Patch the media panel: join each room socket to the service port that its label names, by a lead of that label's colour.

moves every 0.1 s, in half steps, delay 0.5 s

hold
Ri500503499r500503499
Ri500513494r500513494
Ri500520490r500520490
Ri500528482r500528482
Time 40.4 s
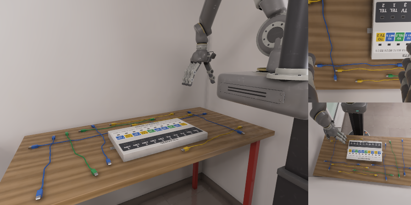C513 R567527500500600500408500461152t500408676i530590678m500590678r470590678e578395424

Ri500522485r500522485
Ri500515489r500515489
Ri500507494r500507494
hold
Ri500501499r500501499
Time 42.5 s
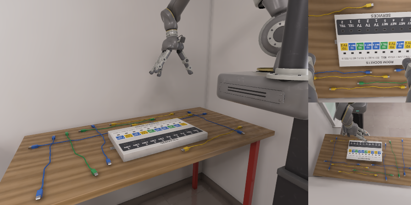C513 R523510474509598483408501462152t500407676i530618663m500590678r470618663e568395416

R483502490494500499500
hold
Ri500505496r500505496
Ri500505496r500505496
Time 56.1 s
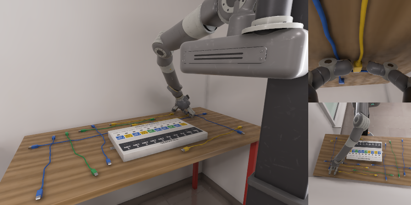C513 R565598562543582537448489585022t500476657i530625657m500521660r470622659e515480461

R496502498501498502500
R495498496501496502500
R494496495500496500500t500499502
R494498495502496499500
R495506496
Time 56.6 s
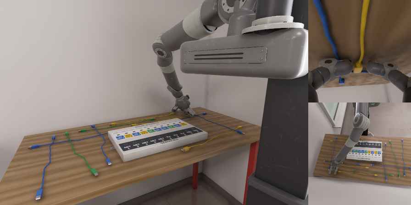C513 R565598562543582537448489585021t500477657i530625657m500521660r470622659e515480462

R499512498
R499512498
hold
Rt500499501
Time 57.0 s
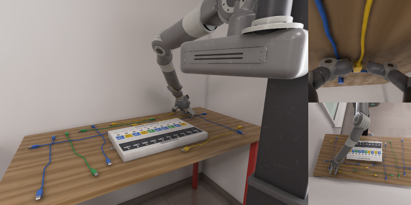C513 R564597561542582539445489583022t500476659i530625657m500521660r470622659e514478461

hold
Rt500503501m500496500r500502498
R497506500t500504500m500495500
R497502500
R496500501501500502500t500504500m500495500r500503497
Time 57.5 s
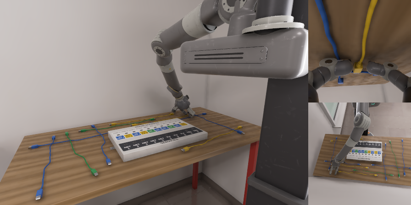C513 R564598561543582539445490583021t500477658i530625657m500521660r470622659e514479461

Rm500495500
Rt500504500m500495500
R500502500t500504500m500495500
Rt500504500m500495500
Rt500504500m500495500
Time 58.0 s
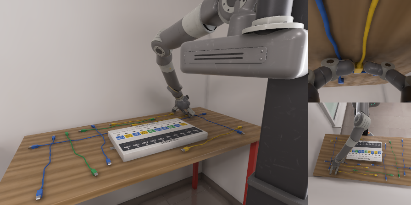C513 R564598561542582539445489583012t500480658i530625657m500516660r470621660e513478461

Rt500497500m500507500r500505496
Rt500494499m500509500
Rt500493499m500509500
Rt500494500r500501499
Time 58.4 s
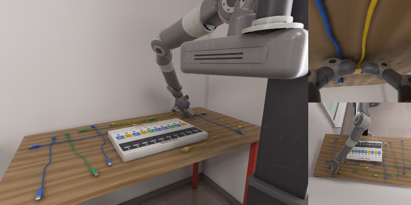C513 R564598561542582539445489583003t500484658i530625657m500510660r470621660e513478461

hold
Rt500497501
hold
R500502500
